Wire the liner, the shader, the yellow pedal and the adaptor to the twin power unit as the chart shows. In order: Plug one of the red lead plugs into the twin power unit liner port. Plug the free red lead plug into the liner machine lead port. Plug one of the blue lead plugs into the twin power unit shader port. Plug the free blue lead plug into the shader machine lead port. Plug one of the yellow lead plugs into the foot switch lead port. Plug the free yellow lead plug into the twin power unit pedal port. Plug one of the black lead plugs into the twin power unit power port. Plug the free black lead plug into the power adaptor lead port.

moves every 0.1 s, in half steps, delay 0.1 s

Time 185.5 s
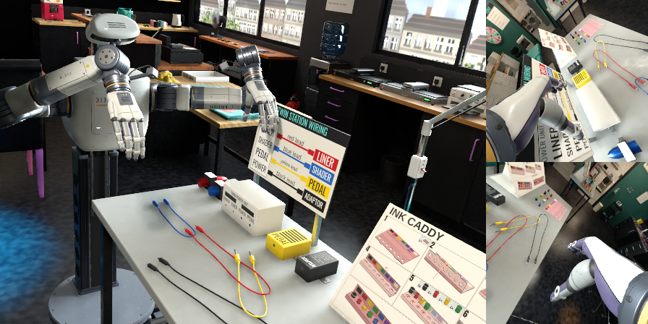C521 R438601522500600500554500416096t515488623i521606624m504606625r487607622l472604602e351591544 L520601605500600500446500584096t515512623i521394624m504394625r487393622l472396602e520601693

hold
Rm500498500
Ri498500500m500481499r500489501l500498501
Ri496500500m500456485r500458494l502476507
Ri495500500m502445462r502437467l506446496
Rm502460457r503450448l507440468
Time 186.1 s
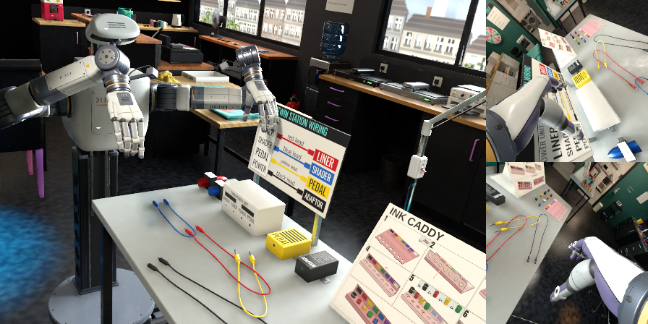C521 R438601522500600500554500416080t515488623i517606624m504560608r488561613l474576609e351591544 L520601605500600500446500584096t515512623i521394624m504394625r487393622l472396602e520601693

Ri498500500m502483470l505462455
Rl501489465
Rm500499494l500500486
Rt500501500i500499500m500500495r500501495l500501494
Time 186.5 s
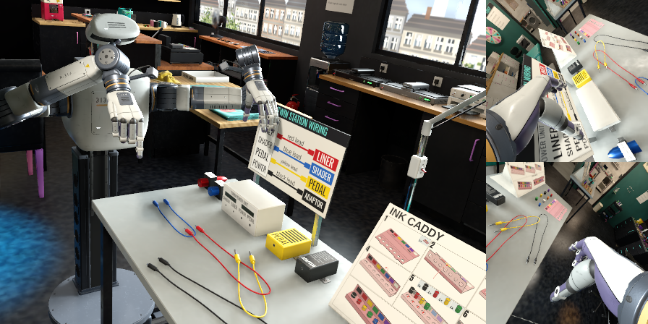C521 R438601522500600500554500416071t515488623i515605624m506543578r490539571l478538563e351591544 L520601605500600500446500584096t515512623i521394624m504394625r487393622l472396602e520601693

R500498500t500512501i500489501 L492500511
R500494500t500515501i500487501 L479500527
R500492500t500513499i500485495 L466500545
Rt500511493i500486487 L458500558
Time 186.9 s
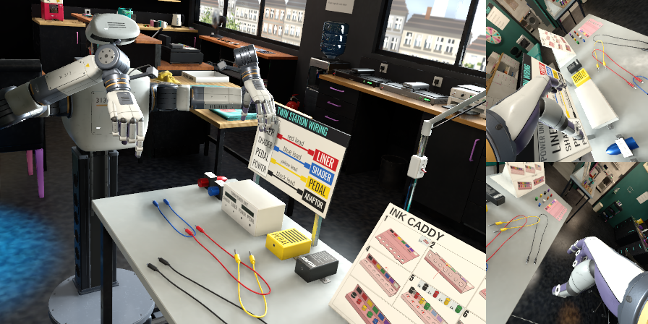C521 R438600522500600500554500416049t515502624i515590624m506543574r490540566l479539560e351590544 L516601610500600500446500584096t515512623i521394624m504394625r487393622l472396602e520601697

Rt500513484i500487483 L450500569
Rt501510485i501490489 L443498576
Rt501510489i501490495 L441498580
Rt501511496i501491499 L444500582
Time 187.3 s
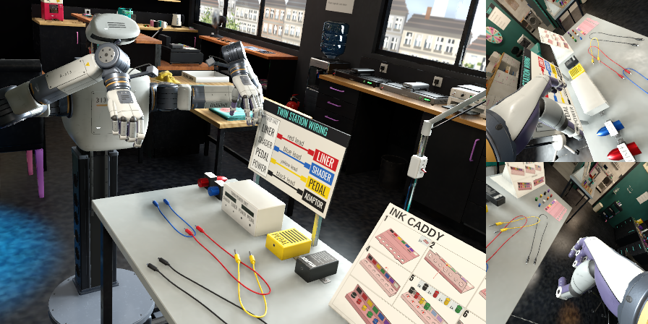C521 R438600522500600500554500416027t516517608i516574608m506543574r490540566l479539560e351590544 L505601625501600500446501584096t515512623i521394624m504394625r487393622l472396602e517601709

Rt501511499i501495500 L449500589
R500500502t501509500i501495500 L459500593
Rt499497499i500498499 L471498593
Rt500501498i501493497m500500498r500500497l501501498 L480498588
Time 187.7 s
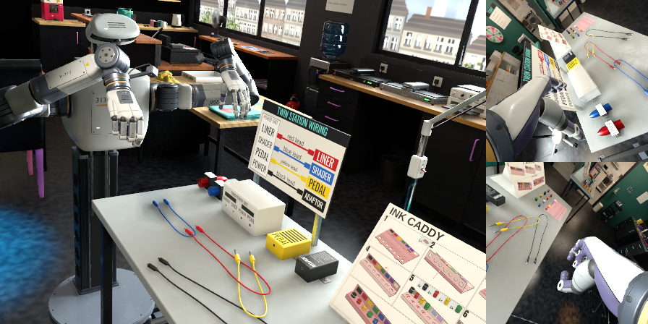C521 R438600522500600500554500416013t517527607i517567608m506543574r490540566l479539560e351590544 L497601644501600500446501584096t515512623i521394624m504394625r487393622l472396602e511602726

Rt500499500i500498500m501500500r500500499l500501500 L486500577
Rt501502500m500500501r500500501 L490500563
Rt500501500i500500501r500500501l500500501 L496500540
Rt500506498i501494498m500500499r500500499l500500499
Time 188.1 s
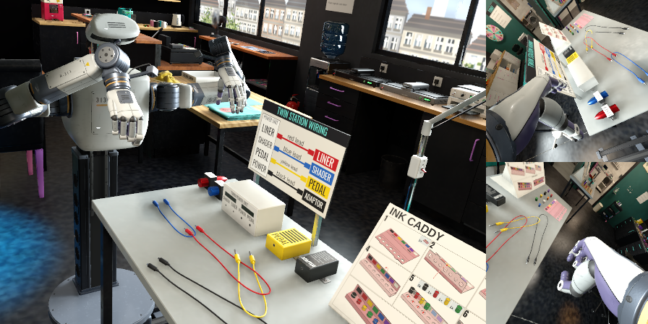C521 R438600522500600500554500416012t517527606i518565607m506543574r490540566l478539560e351590544 L494601657500600500446500584096t515512623i521394624m504394625r487393622l472396602e502604740

Rt500501500i500499500m500501500r499500500l501500500 L500500502
Rt500504499i500497499m500500499r500500499l500500499
Rt500499501i499504501m500500501r500500501l500500501
B500500501
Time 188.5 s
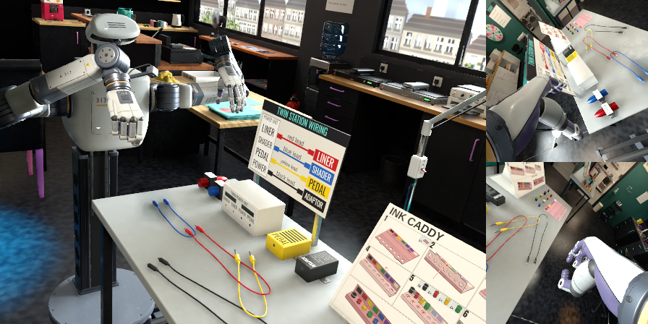C521 R438600522500600500554500416007t517531605i518562607m506543574r490540565l478539559e351590544 L494601657500600500446500584096t515512623i521394624m504394625r487393622l472396602e502604740

B500497506
B500493515
B500488526
B500484535
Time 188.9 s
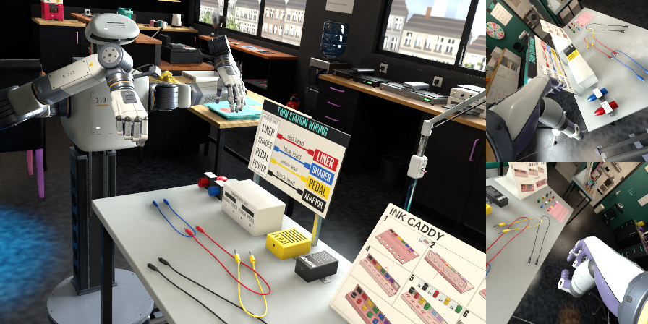C521 R442600523500600500557500418010t517529606i517565607m506543574r490540566l478539560e354590541 L493601660500600500443500582096t515512623i521394624m504394625r487393622l472396602e496604744

B499479544
B498474553
B497470561
B495468567
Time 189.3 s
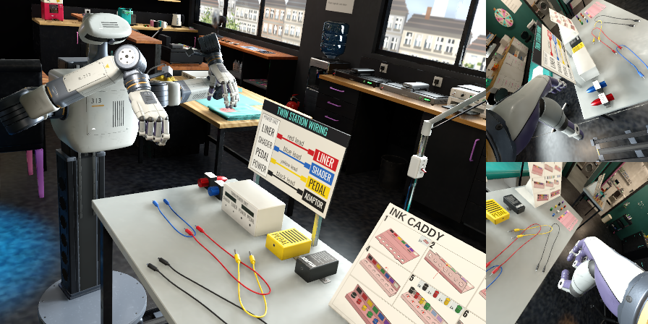C521 R455600530500600500569500428010t517529606i517565607m506543574r490540566l478539560e365590534 L484601673500600500431500572096t515512623i521394624m504394625r487393622l472396602e474604756

B493465572
B491464575
B488462578
B485463579
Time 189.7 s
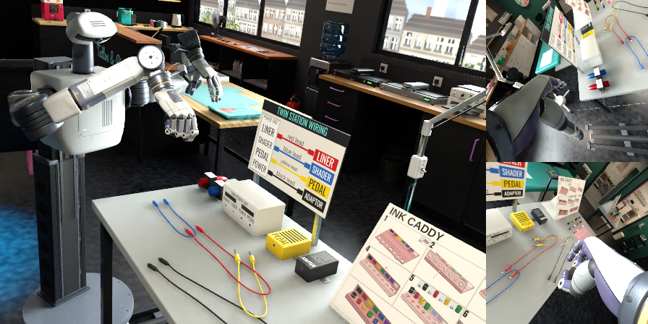C521 R469600544500600500584500445010t517529606i517565607m506543574r490540566l478539560e381590528 L465601690500600500416500555096t515512623i521394624m504394625r487393622l472396602e438604769

B483463581
B482465578
B480467577
B479470573
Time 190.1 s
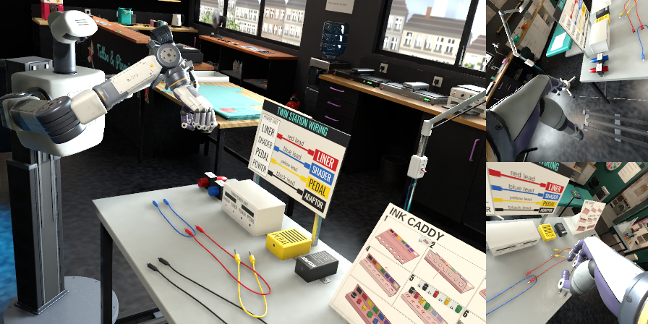C521 R478600566500600500594500467010t517529606i517565607m506543574r490540566l478539560e396590529 L439601706500600500406500533096t515512623i521394624m504394625r487393622l472396602e393604777

B480474567
B481478560
B482482553
B485486545
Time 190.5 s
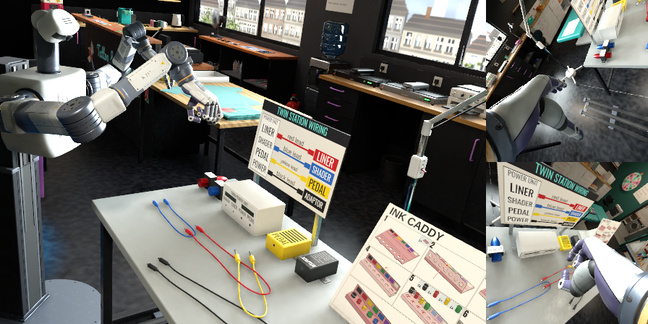C521 R479600586500600500599500485010t517529606i517565607m506543574r490540566l478539560e406590535 L415601717500600500401500515096t515512623i521394624m504394625r487393622l472396602e357604777

B488489535
B491492526
B494496516
hold
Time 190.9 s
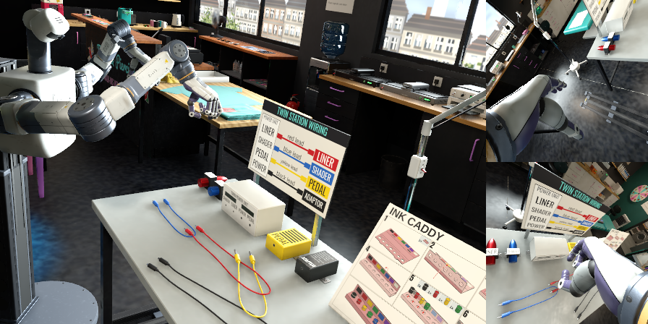C521 R478600596500600500600500493010t517529606i517565607m506543574r490540566l478539560e410590539 L403601721500600500400500507096t515512623i521394624m504394625r487393622l472396602e341604776

hold
hold
hold
hold
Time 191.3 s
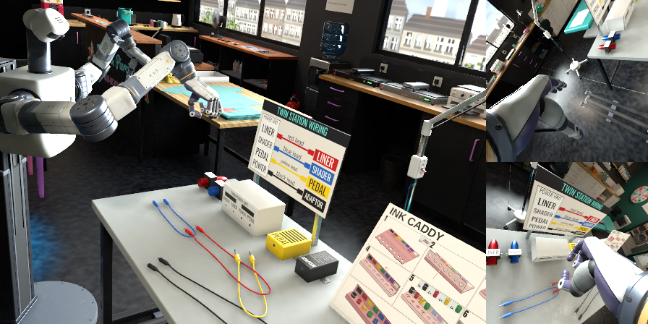C521 R479600596500600500600500493010t517529606i517565607m506543574r490540566l478539560e410590539 L404601721500600500400500507096t515512623i521394624m504394625r487393622l472396602e341604776

hold
hold
hold
hold
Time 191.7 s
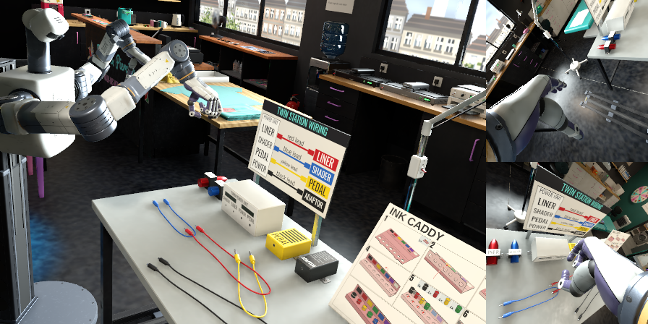C521 R479600596500600500600500493010t517529606i517565607m506543574r490540566l478539560e410590539 L403601721500600500400500507096t515512623i521394624m504394625r487393622l472396602e341604776

R500502498
R503512496499494504500
R506530489500486510500
R511550480501478516500e498522488
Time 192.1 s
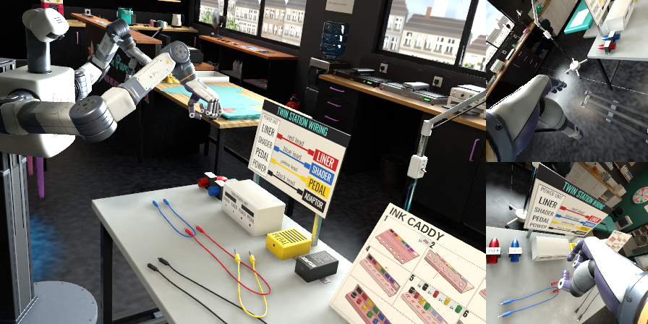C521 R479603595497600500600503498010t517529606i517565607m506543574r490540566l478539560e410592538 L403601721500600500400500507096t515512623i521394624m504394625r487393622l472396602e341604776

R515568472503472521500e493526481
R518584464505464521500e493532479
R517594458509460520500e490542474
R516600452515458519500e485542469
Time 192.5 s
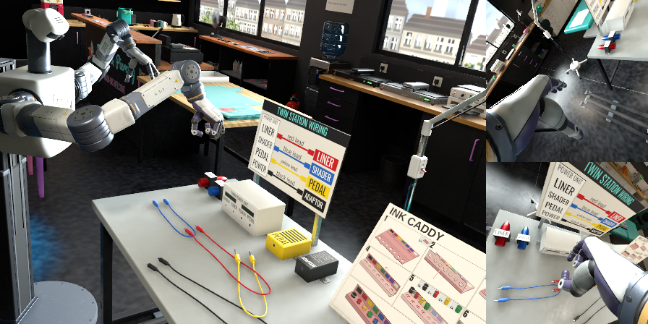C521 R482619589482598500596517522010t517529606i517565607m506543574r490540566l478539560e408599534 L403601721500600500400500507096t515512623i521394624m504394625r487393622l472396602e341604776

R517604444520458513500e485544469
R518606438521460507500e481548469
R516604436522464500500e480546471
R515598432523470494500e478544470
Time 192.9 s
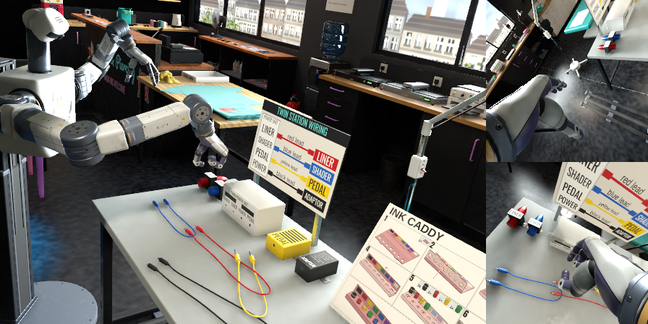C521 R485640577475596508585518550010t517529606i517565607m506543574r490540566l478539560e405608528 L403601721500600500400500507096t515512623i521394624m504394625r487393622l472396602e341604776

R515588432520478489500e474540472
R512578435516484488500e477536478
R509564443512490488500e479526480
R507548455508494487500e484518483
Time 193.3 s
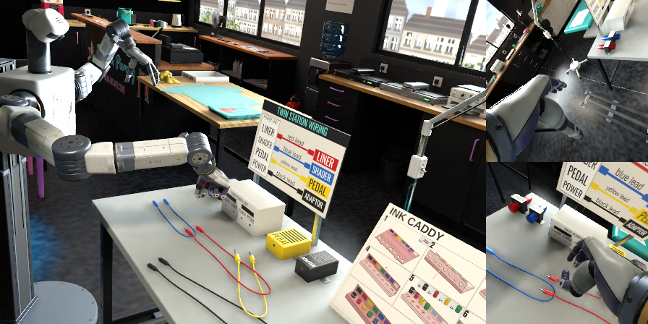C521 R488656564480597517578505562010t517529606i517565607m506543574r490540566l478539560e400615523 L404601721500600500400500507096t515512623i521394624m504394625r487393622l472396602e341604776

R503532466506496491500
R501518482
R501506494500500498500
hold
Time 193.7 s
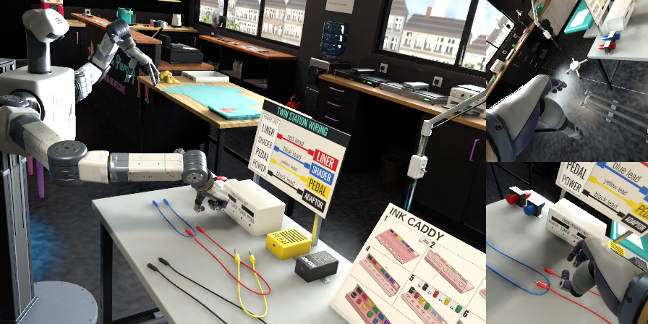C521 R488661559484597519577500563010t517529606i517565607m506543574r490540566l478539560e399617522 L404601721500600500400500507096t515512623i521394624m504394625r487393622l472396602e341604776

hold
hold
R497522508
R493544517
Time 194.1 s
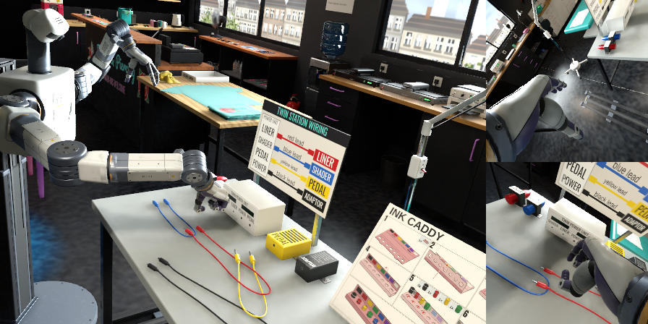C521 R488662560485597519578500563010t517529606i517565607m506543574r490540566l478539560e398618522 L403601721500600500400500507096t515512623i521394624m504394625r487393622l472396602e341604776

R488564524498502498500
R490566527
R491562521
R494550515
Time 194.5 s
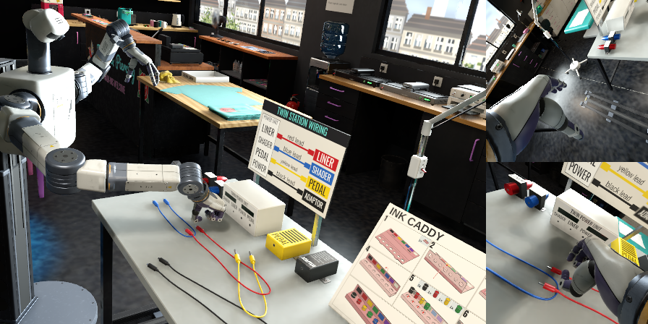C521 R486675565486597519578500562010t517529606i517565607m506543574r490540566l478539560e397624521 L403601721500600500400500507096t515512623i521394624m504394625r487393622l472396602e341604776

R497540508e499514504
R499534504e499508504
R504522503500506500500
R508508503500512500500
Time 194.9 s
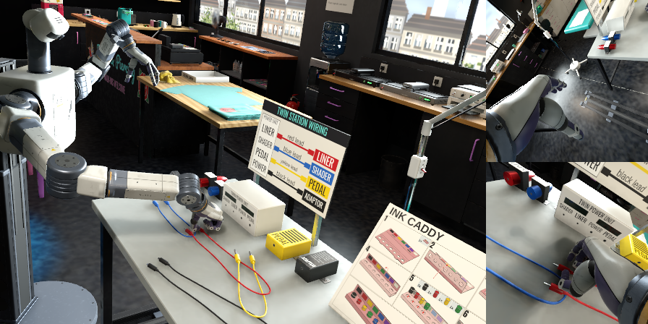C521 R486682566486597519579500561010t517529606i517565607m506543574r490540566l478539560e397626522 L403601721500600500400500507096t515512623i521394624m504394625r487393622l472396602e341604776

R509504506500516500500
R509502506500514498500
R506502503500510498500
hold
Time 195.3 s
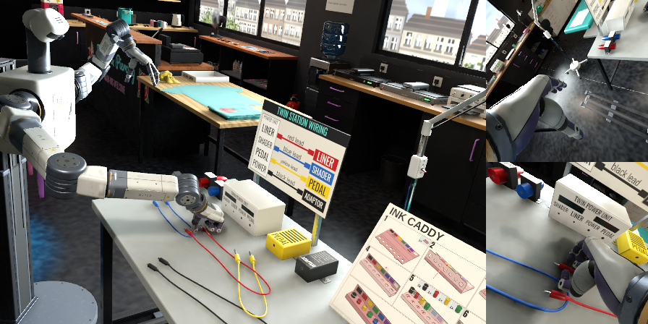C521 R488682567488597520584499554010t517529606i517565607m506543574r490540566l478539560e396626522 L403601721500600500400500507096t515512623i521394624m504394625r487393622l472396602e341604776

R500500500
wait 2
R500502500t500505500i500495500
R500504500
R500506500
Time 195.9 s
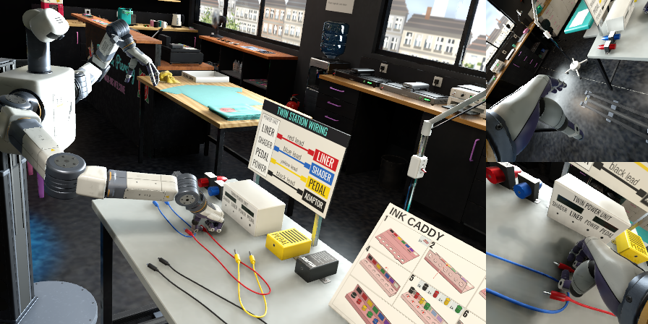C521 R488682567489597520585499553009t517530606i518564608m506543574r490540566l478539560e396626522 L403601721500600500400500507096t515512623i521394624m504394625r487393622l472396602e341604776

Ri500495500
hold
Rt500498500i500495500
Rt500499500i500499500
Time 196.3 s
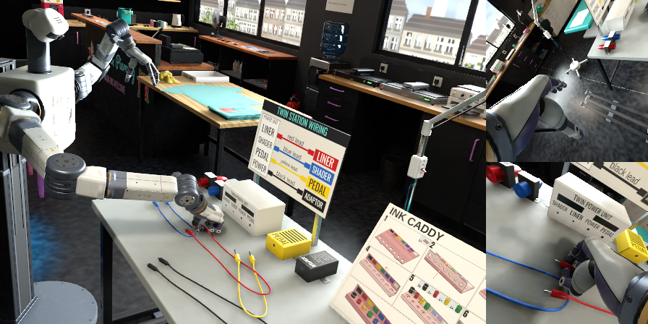C521 R488683567489597520585499553002t517533606i518558608m506543574r490540566l478539560e396626522 L403601721500600500400500507096t515512623i521394624m504394625r487393622l472396602e341604776

Rt501504499i501496498m500500499r500500499l501500499
Rt501508497i501493496m500500497r500500497l501500497
Rt501511496i502491495
Ri502491495m500500497r500500497l501500497
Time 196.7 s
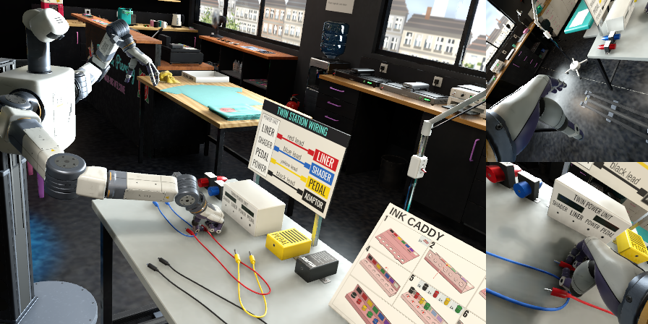C521 R488683567489597520585499553000t518534606i519556607m507543572r490540564l479539558e396626522 L403601721500600500400500507096t515512623i521394624m504394625r487393622l472396602e341604776

Rm500500497r500500497l501500498
Rt501510495i501491495m500500497r500500497l500500498
Rm500500497r500500497l500500498
R500494500500504500500m500500497r500500497l500500498
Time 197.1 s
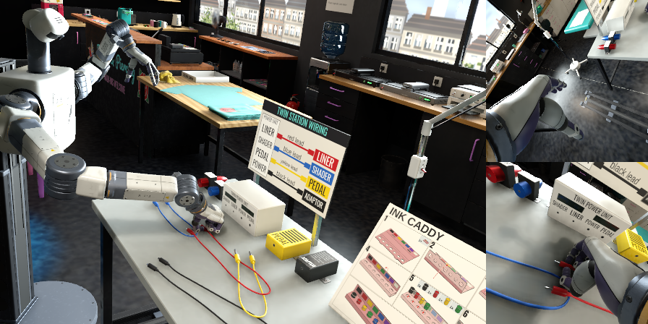C521 R488683567489597520585499553000t517535606i519556607m507543569r490540561l479540555e396626522 L403601721500600500400500507096t515512623i521394624m504394625r487393622l472396602e341604776

R500480500500512500500
R502470500500522502500i502490495m500500497r500501498l500501498
R501470504500530502500
R503478509500536500500
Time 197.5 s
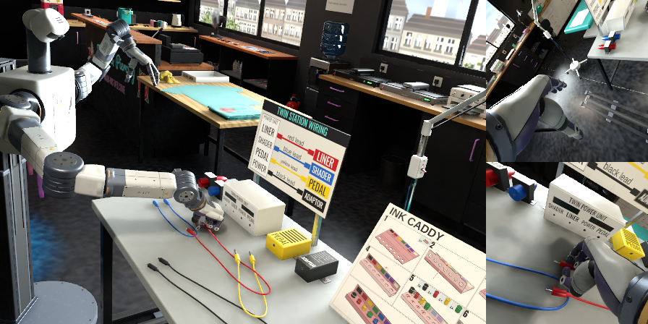C521 R488679567490597521590500544000t517535606i519556608m507544565r490540558l479540553e395623519 L404601721500600500400500507096t515512623i521394624m504394625r487393622l472396602e341604776

R502486511500538500500m500501498r499501499l500501499
R504492511500540500500e495476491
R504494511502540500500e501480496
R506494513502540500500r500501499l500501499e504484501
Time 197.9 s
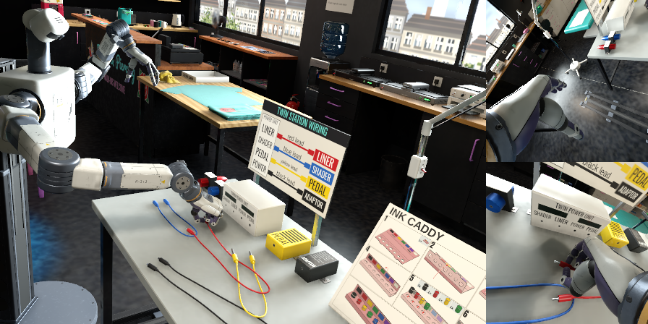C521 R489676569496597523598500518000t517535606i519556608m507544563r490541557l478541552e394619517 L404601721500600500400500507096t515512623i521394624m504394625r487393622l472396602e341604776

R506494513500542500500
R506494513500542502500
R504494513500542502500
R504494513502542502500
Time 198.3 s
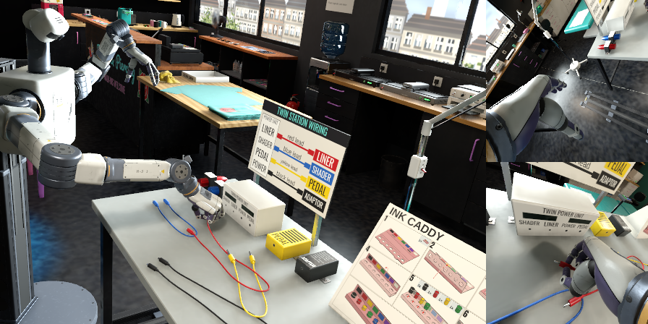C521 R490675571502597524599501489000t517535606i519556608m507545563r490542556l478542551e395617519 L403601721500600500400500507096t515512623i521394624m504394625r487393622l472396602e341604776

R504494513502540500500
R506494513500540500500
R506494513500540500500
R506494515502542500500e526496528
